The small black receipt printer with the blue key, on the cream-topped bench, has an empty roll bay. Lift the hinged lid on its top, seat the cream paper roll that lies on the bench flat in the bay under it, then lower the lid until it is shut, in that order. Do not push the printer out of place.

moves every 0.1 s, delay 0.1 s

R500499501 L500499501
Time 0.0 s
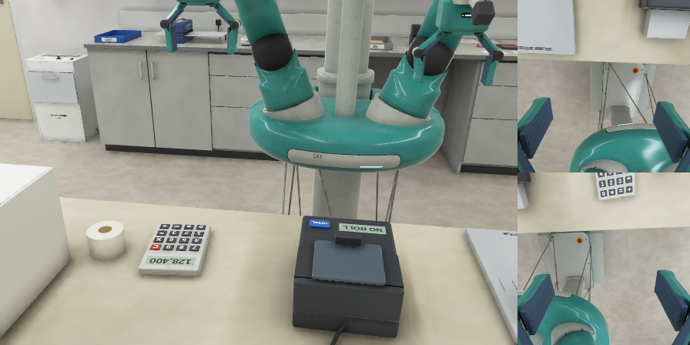C525 R478538459500600500401500517096e484481531 L583548440500600500402500517096e619481502

R498502499499500500500 L497501499499500500500
R493508497498501500500 L493504495497500501493
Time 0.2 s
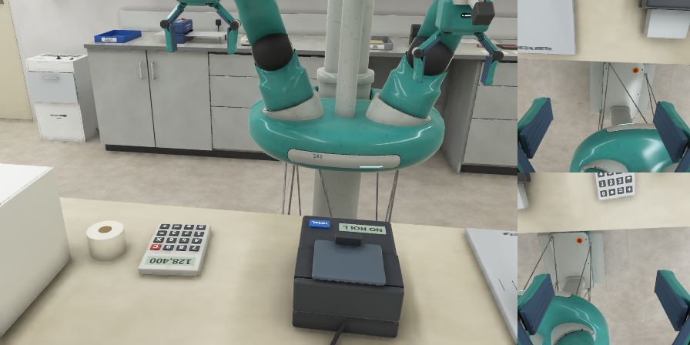C525 R478538459500600500401500517096e484481531 L583548440500600500402500517096e619481502

R486517494496502501500 L487509490495500501500
R480526490494502502496 L480515486492500501488
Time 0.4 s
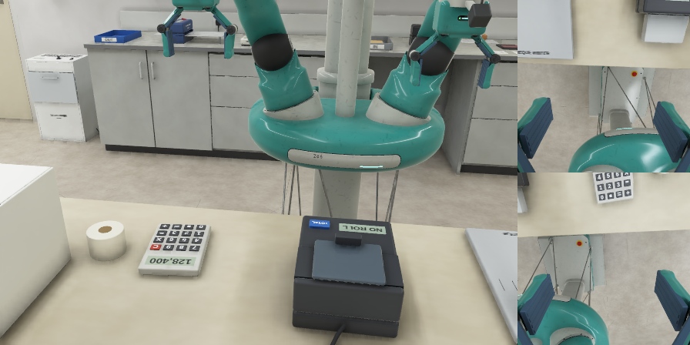C525 R476541458500600498402500518096e484481531 L581549438499600497401500517096e618481501

R476532488492503502500 L474519482490500501500
R473536487491503502500 L471521480489500502491
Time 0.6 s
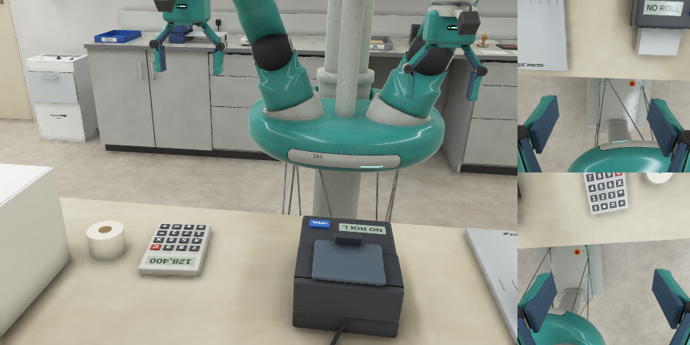C525 R471548455498600493402499520092e482482530 L575554435498600491402500517084e616482500

R472537486491503502500 L470522479488500502500
R472537486491503503497 L470523478487500502493
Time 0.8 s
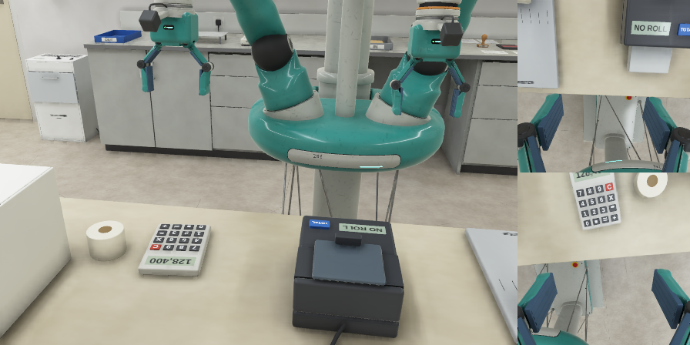C525 R465557452496599487403499522092e480483530 L569559430497598483401500517077e613483497

R472536486491504503500 L469523478487500502500
R472536486491504502500 L469522478487500503493
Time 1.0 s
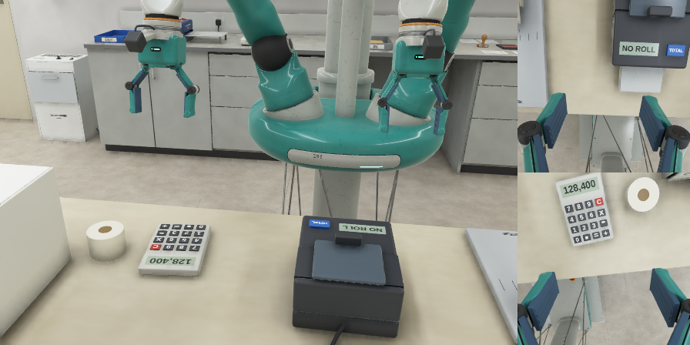C525 R459565449494598481403499525089e477485528 L562564425496596473401501517072e609485495

R472537486490503502500 L469522478487500503500
R472537486490503503497 L470522479488500502495
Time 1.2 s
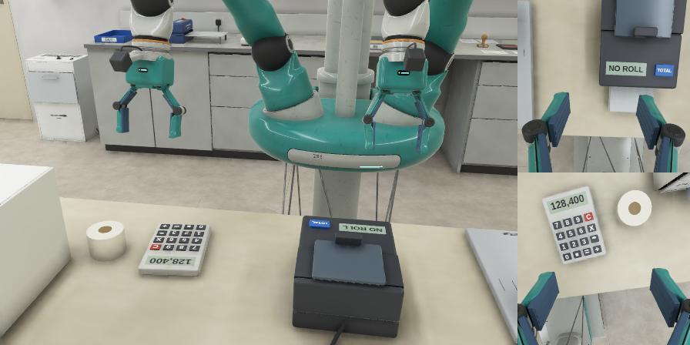C525 R452574446492596475404500528089e474488526 L555569420494593464401500517066e604487492

R473535487491503503500 L471520480488501502500
R475532488492503503500 L474518482489501502497
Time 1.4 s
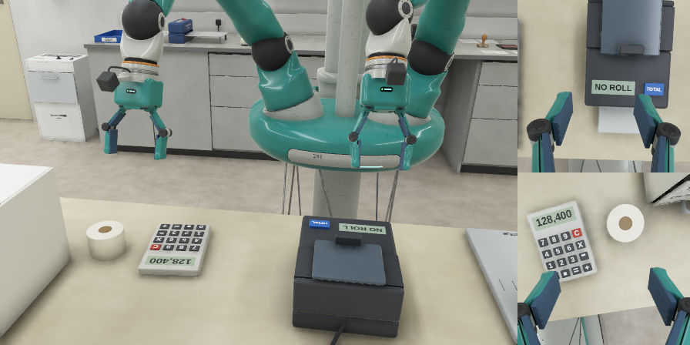C525 R448580444490595470404500529086e471492523 L550573417493591459401500517062e599491489

R478527489493503502500 L479515485491500502500
R482521491494502502500 L483511487492500502500
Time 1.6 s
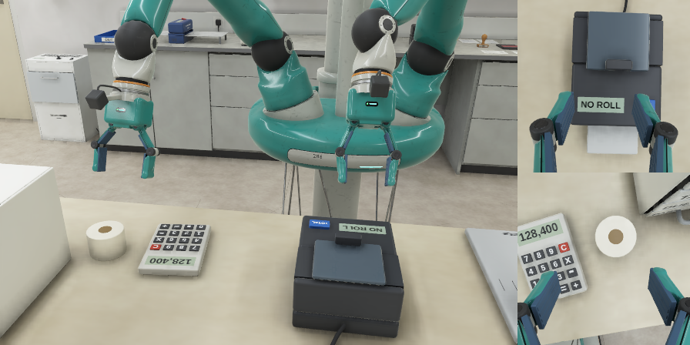C525 R441590441487592464405500532086e468496520 L543579412491586450402500518059e595494486

R487515494495502502500 L488508491494500501500
R492510497497501501500 L492505495496500500500
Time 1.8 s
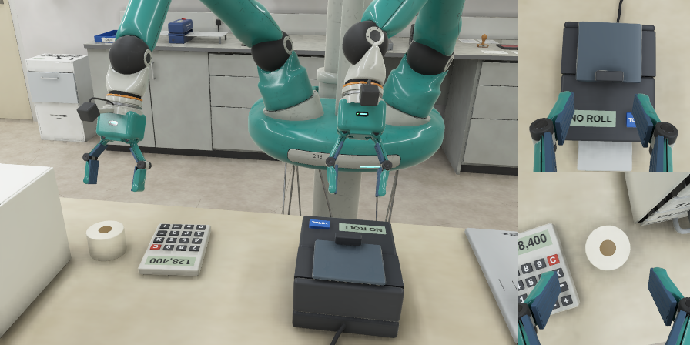C525 R437594439486591460406500533086e465499518 L539582409490584446402500518059e591497484

R496504499498500500500 L496501497
R498500500 L499499499499500501500
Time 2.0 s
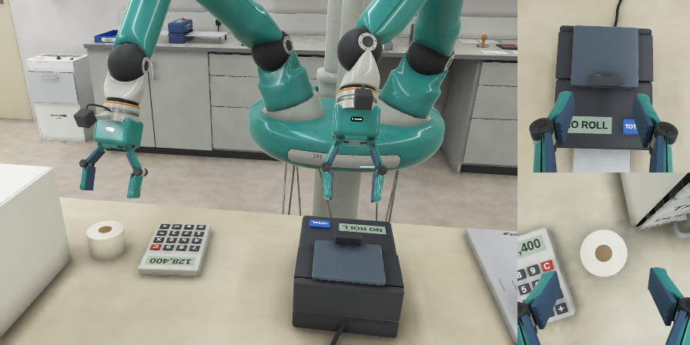C525 R436597438485590459406500534086e464501517 L538583409490582444402500518059e590498483

hold
hold
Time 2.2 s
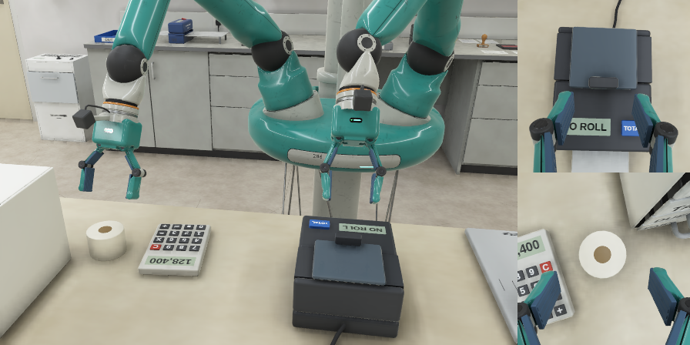C525 R435597438485590458406500534086e464501517 L537583408490582444402500518059e589499483

L500499501
hold
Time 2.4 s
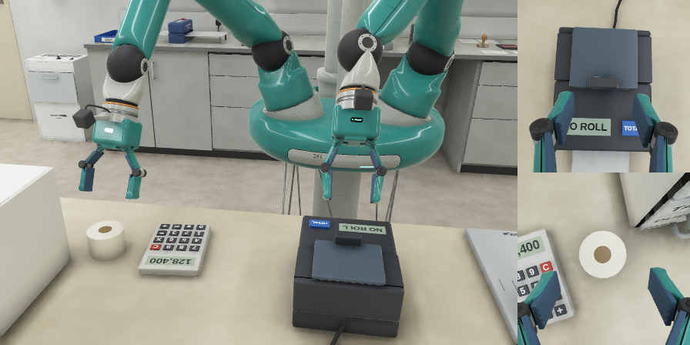C525 R435597438485590458406500534086e464501517 L537583408490582444402500518059e589498483

hold
R501497501
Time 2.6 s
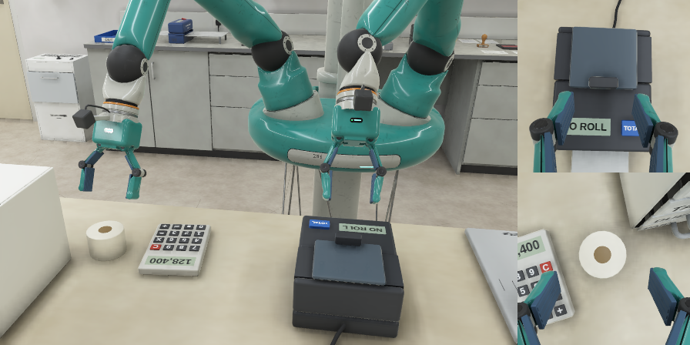C525 R435597438485590458406500534086e464501517 L537583408490582444402500518059e589498483

hold
R500498500
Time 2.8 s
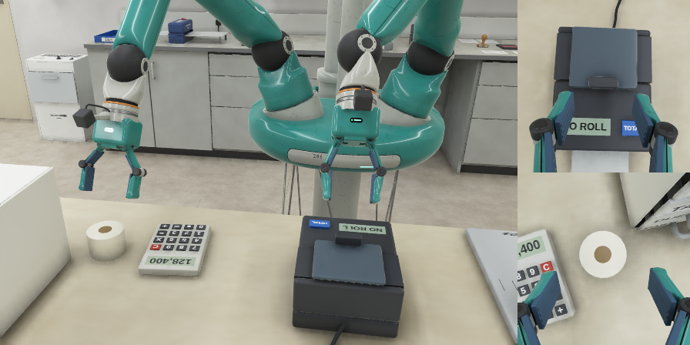C525 R435596438485589458406500534086e464501517 L537583408490582444402500518059e589498483

hold
hold
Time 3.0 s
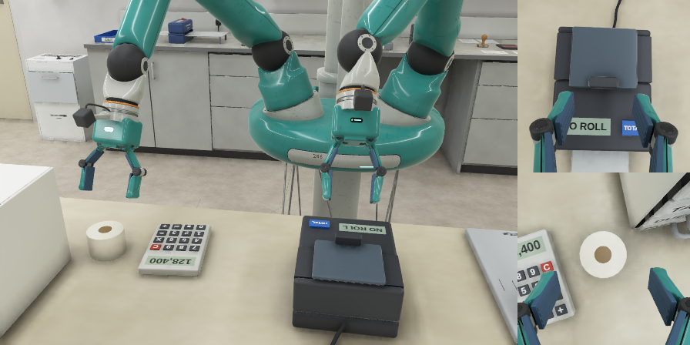C525 R435596438485589458406500534086e464501517 L537583408490582444402500518059e589498483

R499504498 L500503497500500500497
R498511495 L499508493
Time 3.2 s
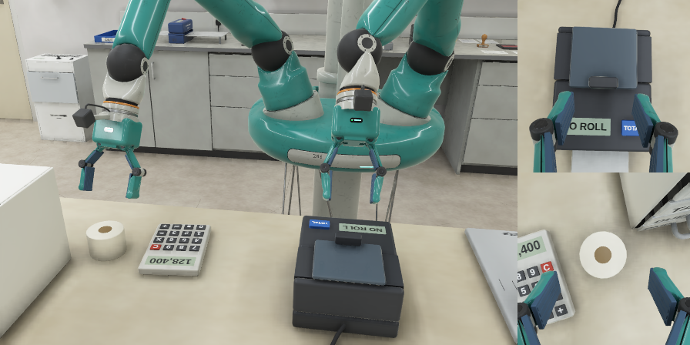C525 R435596438485589458406500534086e464501517 L537583408490582444402500518059e589498483

R497518492 L499513490
R497521490 L498516488500500500497
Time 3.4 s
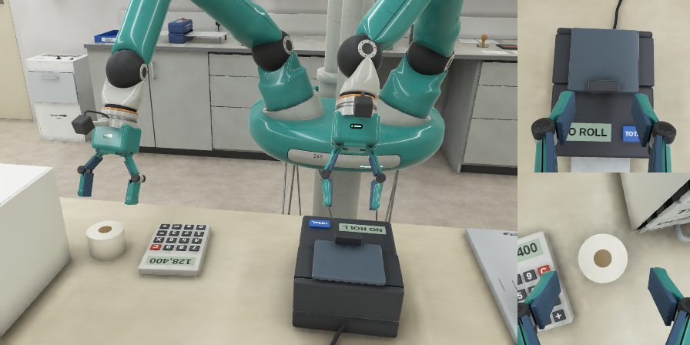C525 R435600436485590458406500534086e463503515 L537586406490582444402500518056e589500482

R497521490 L498515488
R498519491 L499513490
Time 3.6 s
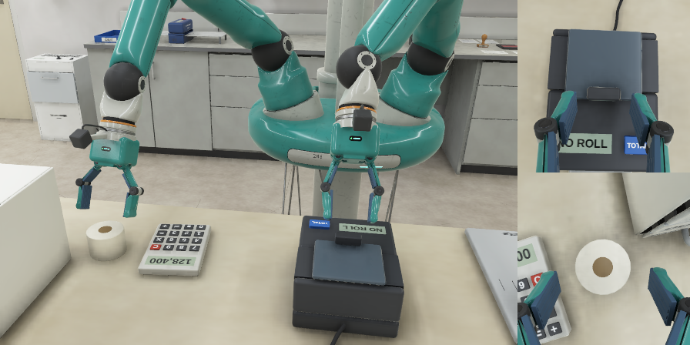C525 R434604434485590458406500534086e462507512 L537589404490582444402500518054e587503479

R498513494 L499509493
R499507496 L499505496
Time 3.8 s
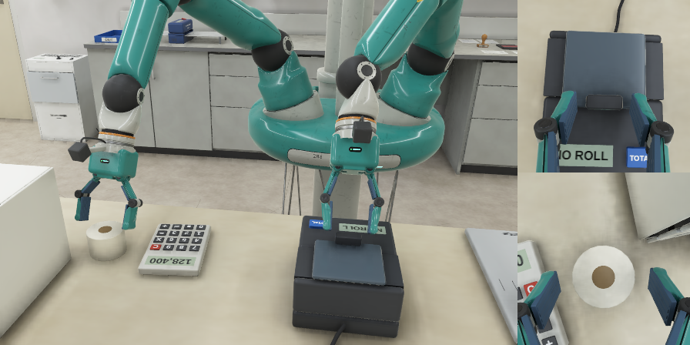C525 R434609432485590458406500534086e461511510 L536593401490582444402500517054e586507477

R499502499 L500501498
R500500500
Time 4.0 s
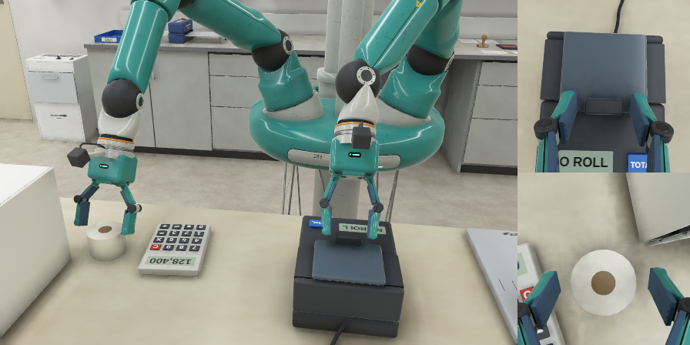C525 R433611431485590458406500534086e461513508 L536594400490582444402500518054e586508476

hold
R500499501500500500473 L500499501500500500483
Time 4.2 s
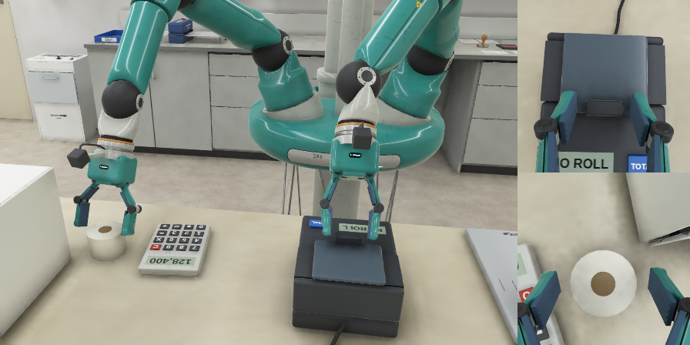C525 R433611431485590458406500534086e461513508 L536594400490582444402500518054e586508476

R500498501
hold
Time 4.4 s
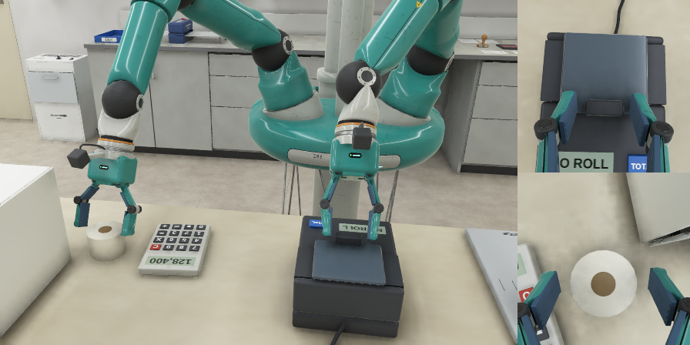C525 R433611431485590458406500534085e461513508 L536594400490582444402500518051e586508476

hold
L501498501
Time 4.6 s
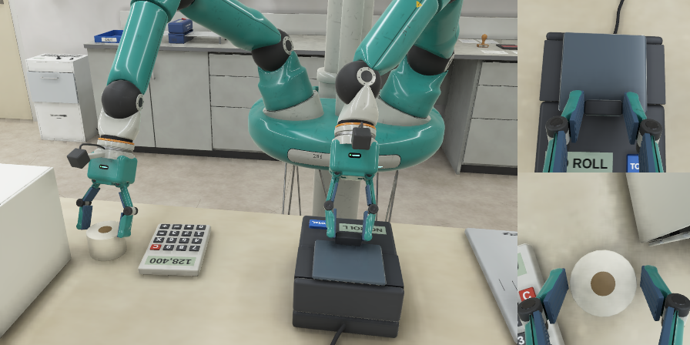C525 R433611431485590458406500534066e461513508 L536594400490582444402500518040e586508476

hold
R500498500
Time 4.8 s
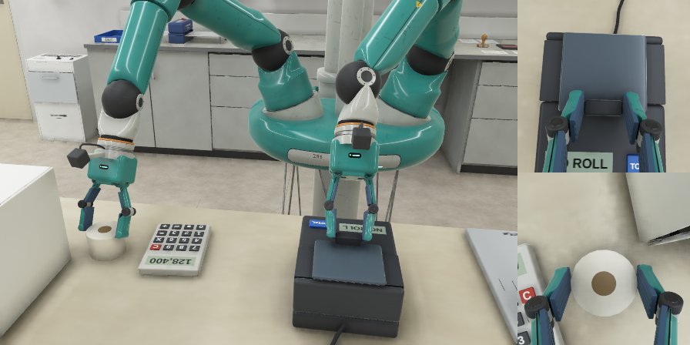C525 R433611431485590458406500534065e461513508 L536594400490582444402499518040e586508476

R500491500 L501495500
R500482501 L501491499
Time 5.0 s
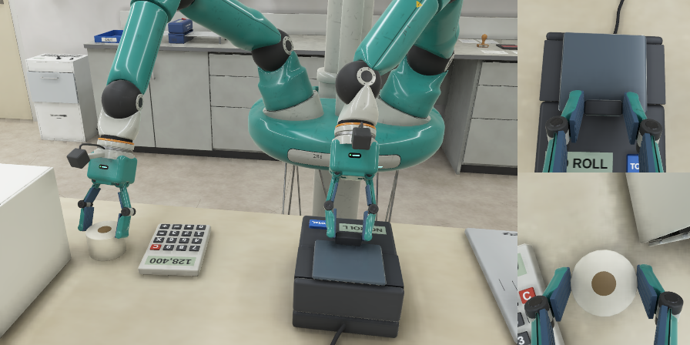C525 R433611431485590458406500534064e461513508 L536594400490582444402499518040e586508476

R501471501 L500486498
R501464501 L500482496
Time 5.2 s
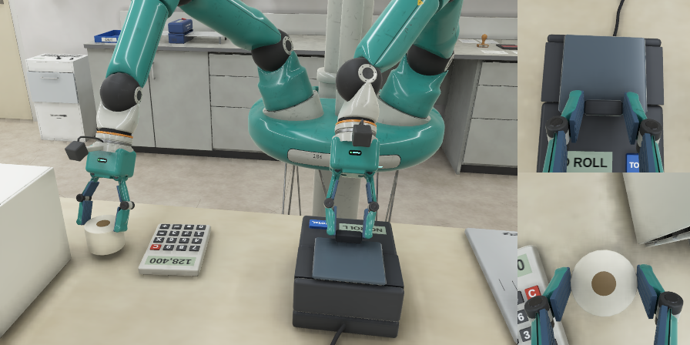C525 R433606431485590458406500534064e461511509 L536592400490582444402499518040e586508476

R501461500 L499479493
R504461499 L499477490
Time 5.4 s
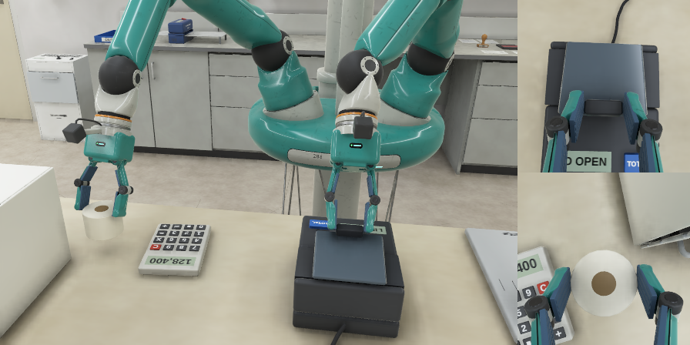C525 R433598431485590458406500534064e463507511 L536588398490582444402500517040e586507477

R516468493500499500500 L498478487
R529477487500498500500 L498479484
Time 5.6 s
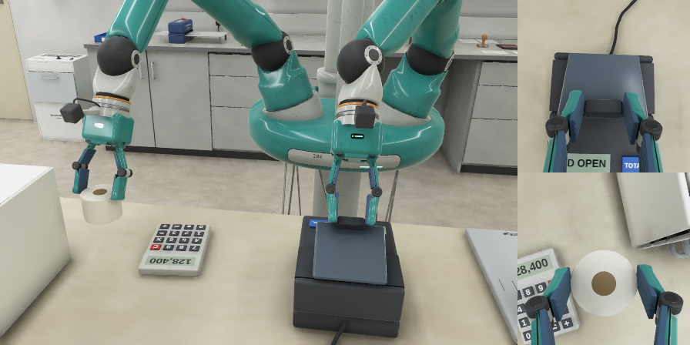C525 R435590430485589458406500534064e465503514 L535584396490582444402500517040e586507477

R538487482500497500500 L497481481
R543495479500497500500 L497483480
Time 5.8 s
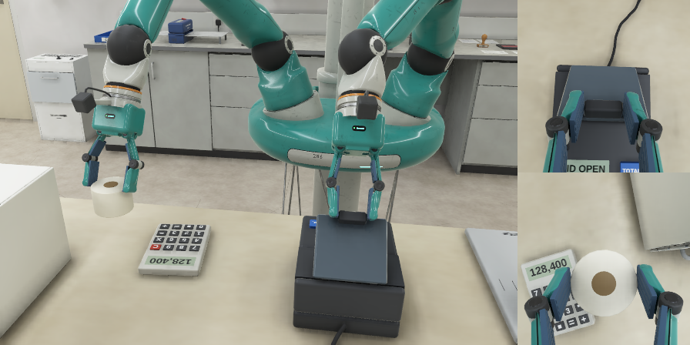C525 R442586427486590458405500532064e468501513 L535580392490582444402499517040e585508477

R545499479500497500500 L497487479
R545498479500497500500 L496489478
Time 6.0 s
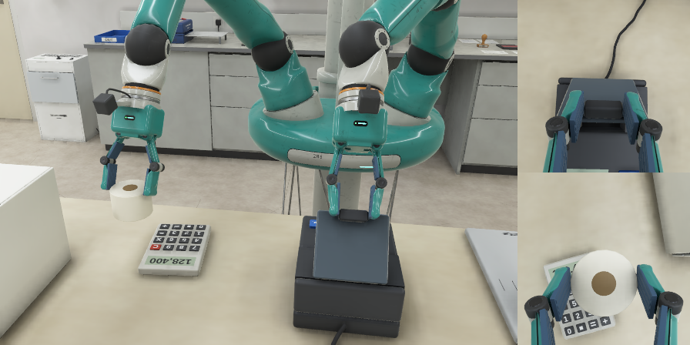C525 R452586421487590458405500530064e472501510 L534577387490582444402499518040e584511475

R545498479499497500500 L497492480
R545498479499496500500 L497494482
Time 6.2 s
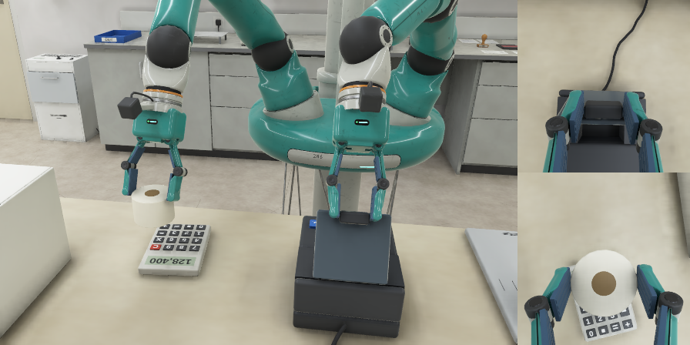C525 R459586418487590458404500528064e476501506 L533576384490583445402499518040e581516473

R546498479500496500500 L497495485498500500500
R545498480500497499500 L498496489
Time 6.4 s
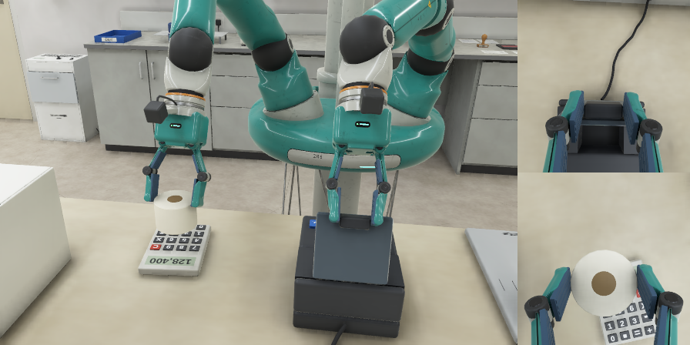C525 R472586411489590457403500525064e480502502 L532575379489582444402499518040e579521472

R542498481499497499500 L499497493497500500500
R539498483499497500500 L499497496
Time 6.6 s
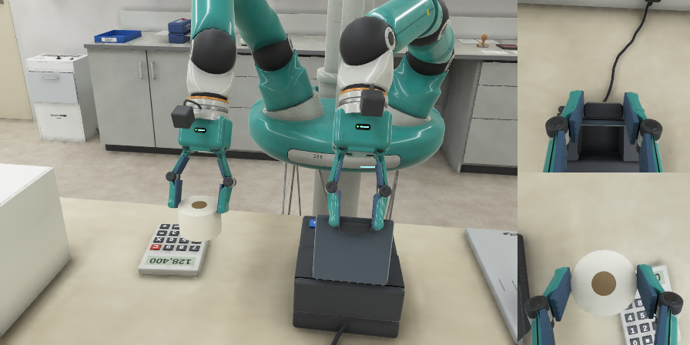C525 R481586406490590457403500523064e485504498 L532575376489582444402499518040e577526471

R533498486 L500497498
R525498489500498500500 L500497499498500500500
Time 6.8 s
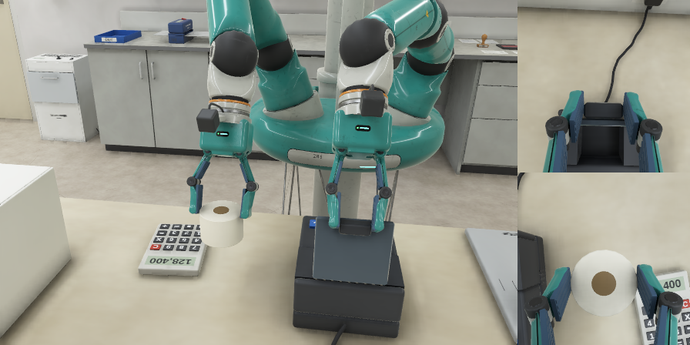C525 R490586402491589456402500521064e489506495 L532575376489581443402499518040e577527470

R517498492
R511497496
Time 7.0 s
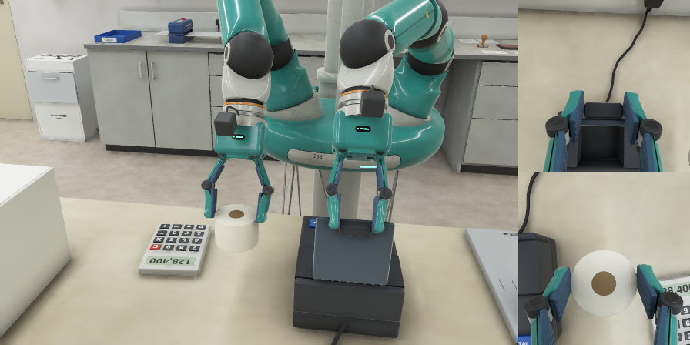C525 R494586400491590457402500520064e493507493 L532575375489581442402499518040e577527470

R506497499
hold
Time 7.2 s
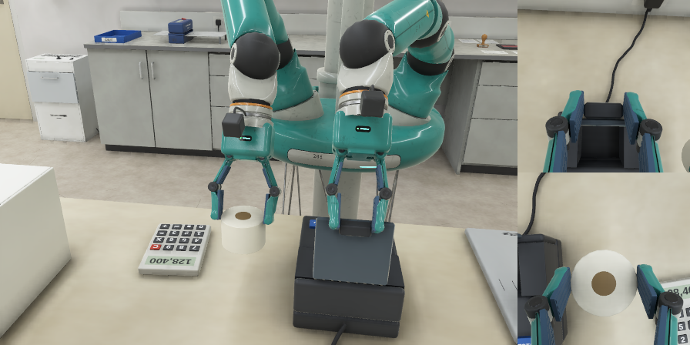C525 R496586399491590457402500520064e494508492 L532575375489581442402499518040e577526470

R500498501
hold
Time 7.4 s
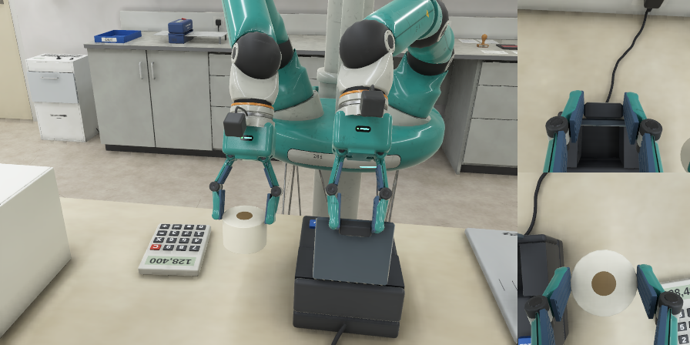C525 R497586399491590456402500520064e495508491 L532575375489581442402499518040e577526470

L500496501500500499514
hold
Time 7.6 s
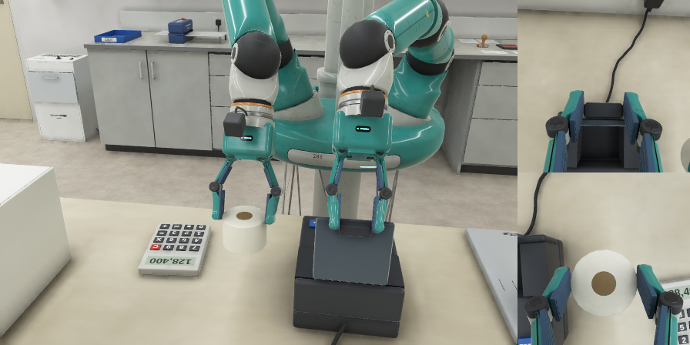C525 R497586399491590456402500520064e495508491 L532575375489581442402499518040e577526470

hold
L500497502
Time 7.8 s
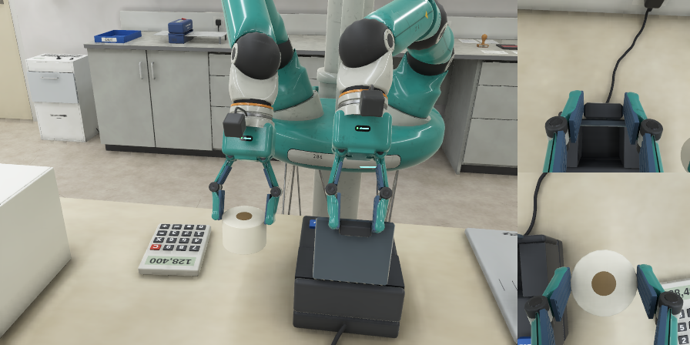C525 R497586399491590456402500520064e495508491 L532575375489581442402500518040e576527470

hold
hold
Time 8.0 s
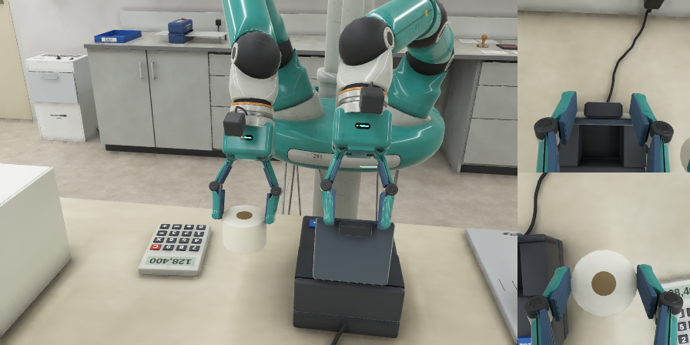C525 R497586399491590456402500520064e495508491 L532574376490581442402500518054e576527470

L500498501
L501491505
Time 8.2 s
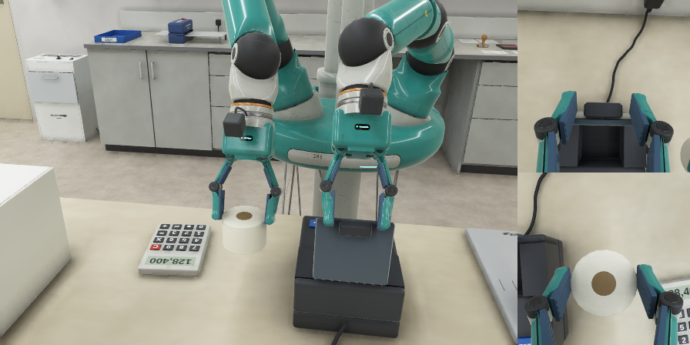C525 R497586399491590456402500520064e495508491 L532574375490581442402500518054e576527470

R501498501 L503484509
R507498499500498500500 L512478514
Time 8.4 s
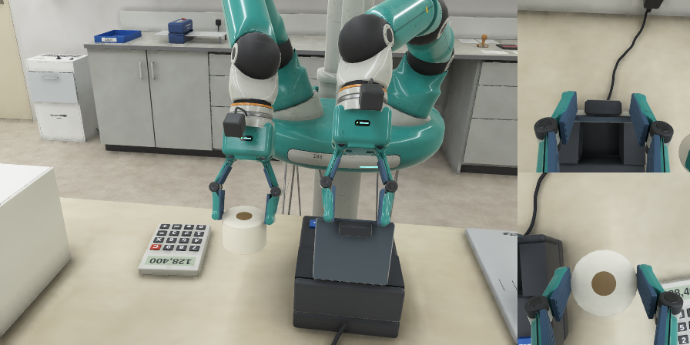C525 R497586399491590456402500520064e495508491 L532573376490581442402500518054e577525471

R515498498500497500500 L524477520499500500500
R527498496500496500500 L537482523
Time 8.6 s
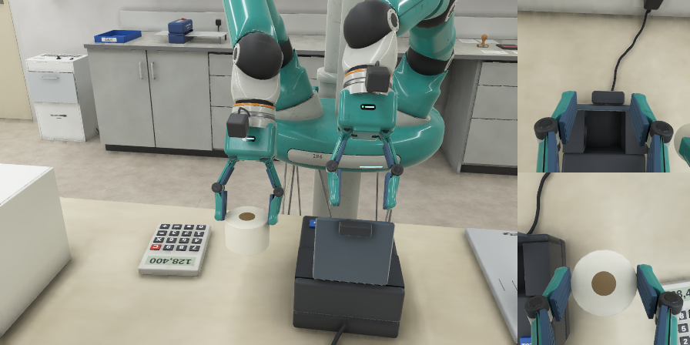C525 R498586398492590456402500518064e495508491 L535567380490580441402500518054e580518473

R537497493499495500500 L545490524
R543497491499494500500 L548494524500500500500
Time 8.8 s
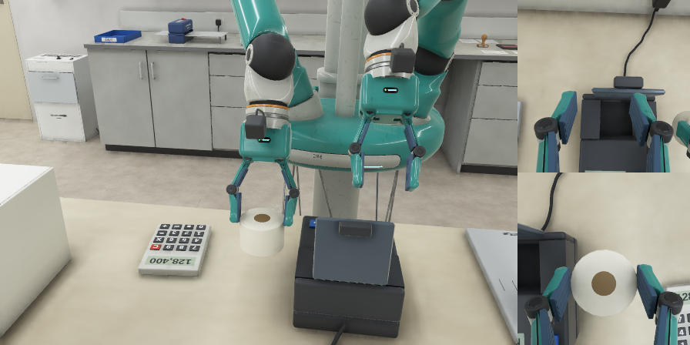C525 R505586397494590456401500514064e498509490 L544564385489580440402500518054e589507476

R545499491500493500500 L548495524499499500500
R543499492500494500500 L547494524
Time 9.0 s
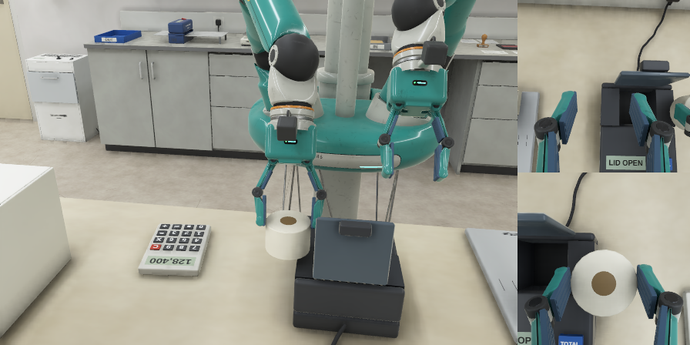C525 R515586394496590456400500510064e503511488 L555563389489579440402500518054e598498481

R538499492499495500500 L547494524500500500500
R531500492499497500500 L545495523499500500500
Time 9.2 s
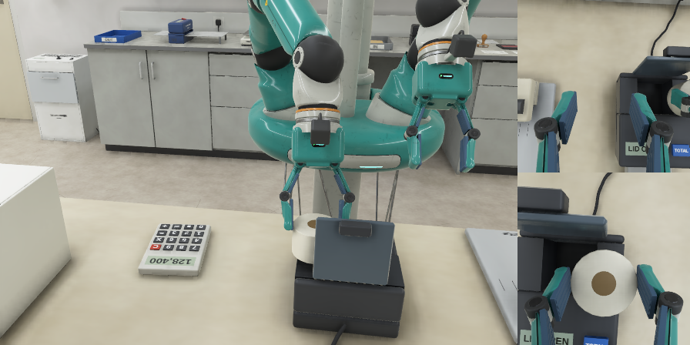C525 R524586392497590456400500505064e508513486 L566562394489578439401500517054e607492485

R524501493 L542495521
R516500495 L535495518
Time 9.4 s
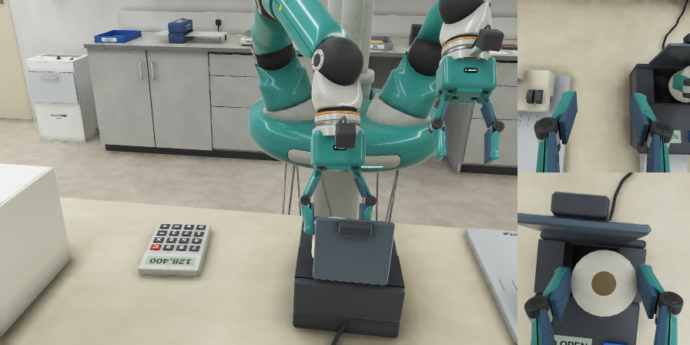C525 R531587390498590456400500504064e513516484 L576561399489578438402500517054e615488491

R510499497 L528496514500500500500
R505499498 L519497510
